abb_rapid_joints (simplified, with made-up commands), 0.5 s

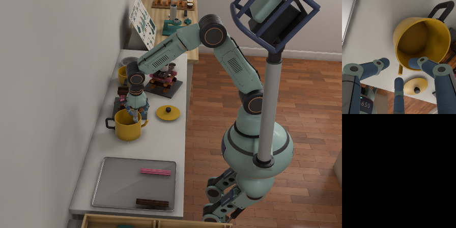R joints -15 23 99 -12 52 102, 482 92 996, 3 -13 -99, 18 -97 14, 39, tips 0 -27 146, 23 14 146, -24 14 147. Torso joints 284. Base. Camera 134 1317 2036, 12 -77 -63, -98 -19 5
MoveAbsJ [-14.6,23.2,98.8,-12.4,51.9,102.0], v10, fine, tool0;
g_MoveTo 39.0;
Set_thumb [0.0,-27.5,146.3];
Set_index [23.4,13.9,146.5];
Set_middle [-24.0,13.8,146.7];
Set_torso [283.6];
Set_base [0.0,0.0,0.0];

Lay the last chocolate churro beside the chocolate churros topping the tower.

MoveAbsJ [-27.7,23.9,101.3,-10.7,50.4,115.4], v300, fine, tool0;
g_MoveTo 38.8;
Set_thumb [0.0,-26.9,146.3];
Set_index [23.5,14.0,146.4];
Set_middle [-24.1,14.0,146.6];
Set_base [-0.1,0.0,0.0];
